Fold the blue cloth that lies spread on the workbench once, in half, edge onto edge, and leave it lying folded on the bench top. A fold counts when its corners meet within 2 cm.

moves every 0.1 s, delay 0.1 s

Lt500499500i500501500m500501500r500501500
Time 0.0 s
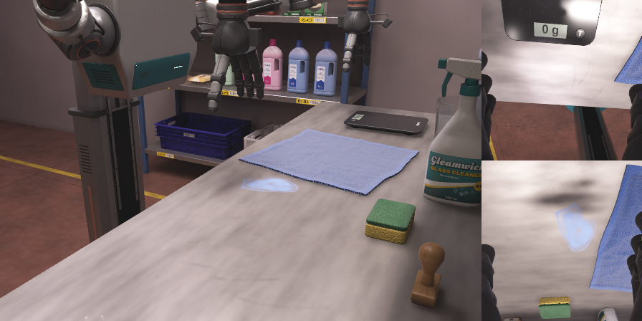C520 R495547475500600500547500588126t500425645i523574647m500574647r477574647e412474458 L580547591500600500453500412126t500576645i523426647m500426647r477426647e549500667

Rt500506500i500494500m500494500r500494500 L498501499500497500500t500494500i500506500m500506500r500506500
Rt500511500i500489500m500489500r500489500 L495502496500493500500t500488500i500512500m500512500r500512500
Rt500511500i500489500m500489500r500489500 L488504492500486500500t500489500i500511500m500511500r500511500
Rt500509499i500490499m500490499r500490499 L481506488500477500500t500490500i500511500m500511500r500511500
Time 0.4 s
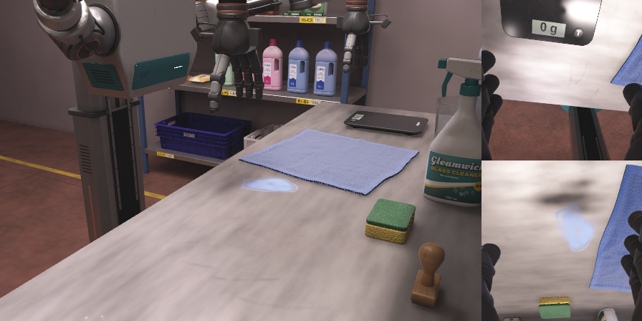C520 R495547475500600500547500588115t500432646i523565647m500565647r477565647e412474458 L579548590500600500460500408115t500568645i523435647m500435647r477435647e549500667

Rt500507499i500489499m500489499r500489499 L477507485500470500500t500493500i500511500m500511500r500511500
Rt500506500i500489500m500489500r500489500 L474508483500467500500t500494500i500511500m500511500r500511500
Rt500506500i500488500m500488500r500488500 L472508482500466500500t500494500i500511500m500511500r500511500
Rt500507500i500487500m500487500r500487500 L472508481500465500500t500493500i500511500m500511500r500511500
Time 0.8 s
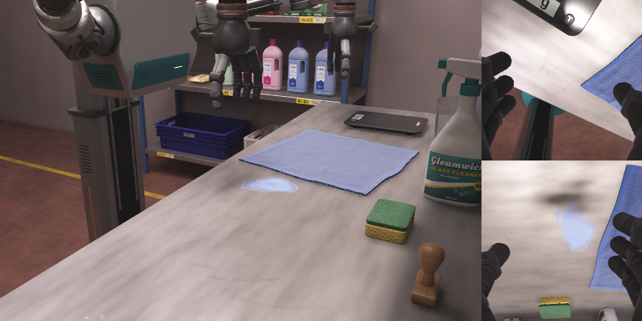C520 R495547475500600500547500588094t500440645i523552647m500552647r477552647e412474458 L568551583501600500504500400093t500559646i523448647m500448647r477448647e550500664

Rt500508500i500488500m500488500r500488500 L473508481500464501500t500492499i500511500m500511500r500511500e500495486
Rt500509500i500495500m500495500r500495500 L473509482500464501500t500491499i500510500m500510500r500510500
Rt500510499i500495500m500495500r500495500 L474508483500466500500t500490500i500505500m500505500r500505500
Rt500510500 L475507484499469500500t500490500i500503500m500503500r500503500
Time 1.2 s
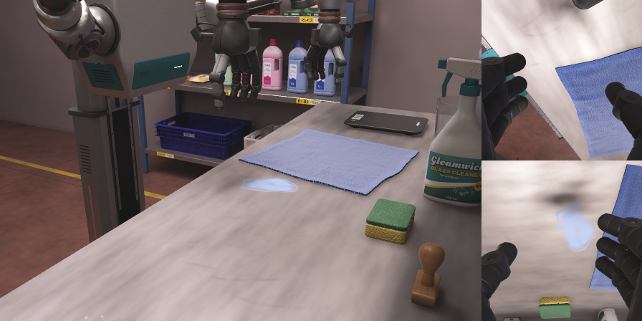C520 R495547475500600500547500588075t500448645i523541647m500541647r477541647e412474458 L556555575500600501554500416073t500551645i523460647m500460647r477460647e550499658

Rt500511500 L481506487499475500500t500490500
Rt500502500i500497500m500497500r500497500 L488504492500483501500t500499500i500503500m500503500r500503500
Rt500510499i500493499m500493499r500493499 L494502496500491501500t500492499i500507499m500507499r500507499
Rt500503500i500499500m500499500r500499500 L498501499t500497500i500501500m500501500r500501500
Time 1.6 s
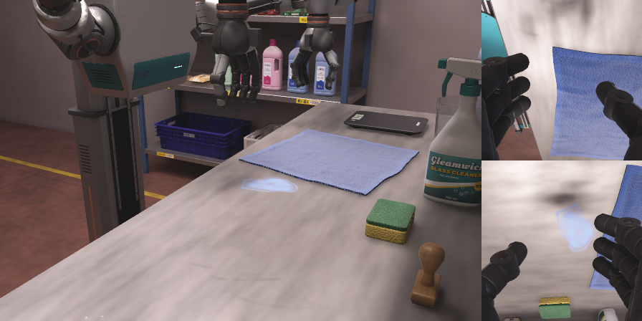C520 R495547475500600500547500588063t500457645i523537647m500537647r477537647e412474458 L549557570500600500578500438062t500543645i523463647m500463647r477463647e550498653

Rt500507499i500498500m500498500r500498500 Lt500493499i500502499m500502499r500502499
Rt500500501i500503500m500503500r500503500 L500500500t500499500i500497500m500497500r500497500
Rt500499500
hold
R500500499500502499500i500501500m500501500r500501500 Lt500501500
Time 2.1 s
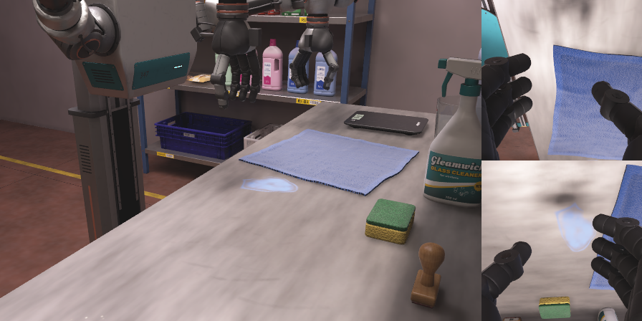C520 R495547475500600500547500588058t500461645i523537646m500537646r477537646e412474458 L549557569500600500579500439057t500538645i523463646m500463646r477463646e550498652

R500501499500504498500
R499501498501506497500
R499501497501509496500
R499502496501511494500
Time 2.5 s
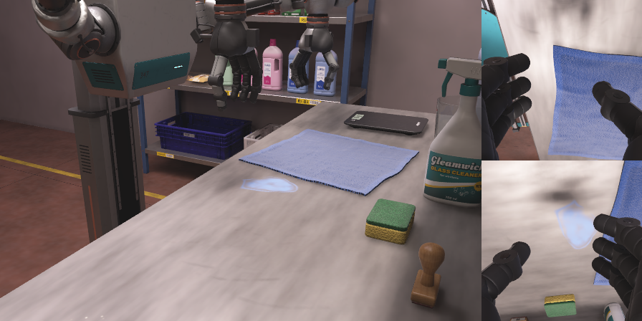C520 R495547474504600501555497583059t500460645i523537646m500537646r477537646e409475457 L549557569500600500579500439058t500539645i523463646m500463646r477463646e550498653

R499502496502513493500
R498503495504516492500
R499502495505518490500e478505497
R499501496506520488500e475506497
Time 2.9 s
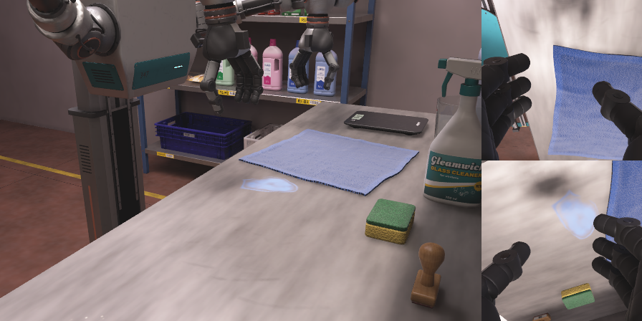C520 R494548472515599503570487570059t500460645i523537646m500537646r477537646e403477456 L549557569500600500579500439058t500539645i523463646m500463646r477463646e550498653

R500500496508522486500e470509496
R502498495511523482500e464513496
R504493494512519478500e459516497
R505487493510511475500e458518498
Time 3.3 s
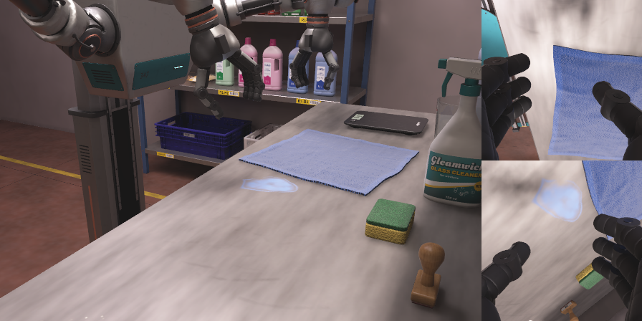C520 R496547470539592508582461541059t500460645i523537646m500537646r477537646e391480454 L549557569500600500579500439058t500539645i523463646m500463646r477463646e550498653

R507482492505503473500e461518500
R508477491499496472500e465518502
R508473491493490472500e468520502
R506470493489487471500e471521502
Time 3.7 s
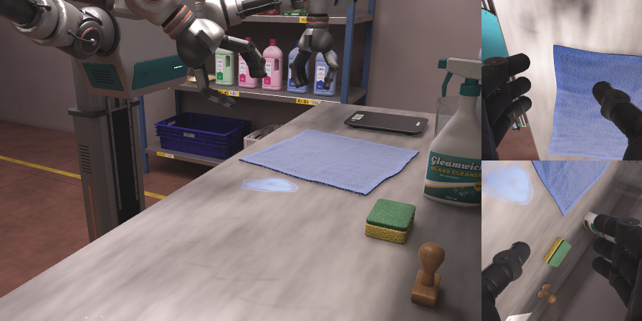C520 R500538467572568512560430538059t500460645i523537646m500537646r477537646e374487454 L549557569500600500579500439058t500539645i523463646m500463646r477463646e550498653

R504467496486486470500e474523502
R502465500483485468500e477527501
R499465504480486467500e480532500
R497466507478487467500e485536499 L500500500
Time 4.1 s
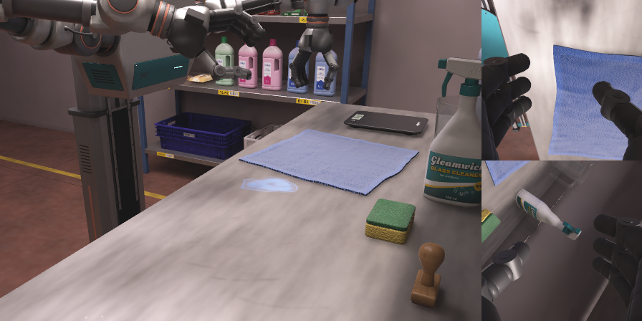C520 R501522466593532519514423563059t500460645i523537646m500537646r477537646e363497454 L549557569500600500579500439058t500539645i523463646m500463646r477463646e550498653

R497473509477488470500e492542496 Le500501501
R499484509478491476500e499542494
R501496510479493482500e505541493
R503501511482495486500e509538494
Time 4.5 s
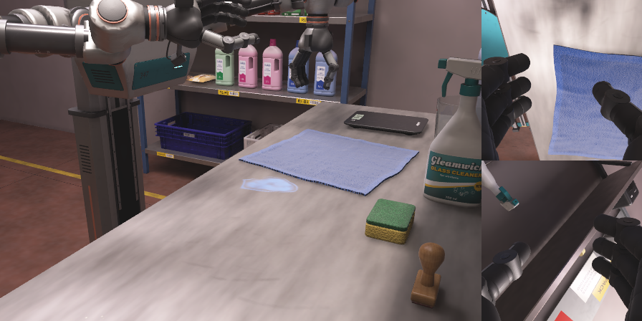C520 R500512470596501529475450583059t500460645i523537646m500537646r477537646e359513453 L549557569500600500579500439058t500539645i523463646m500463646r477463646e550498653

R504503516484494488500e512535494
R505502523486491488500e515535495
R505499534489486488500e522534494
R503498546492480490500e528529493
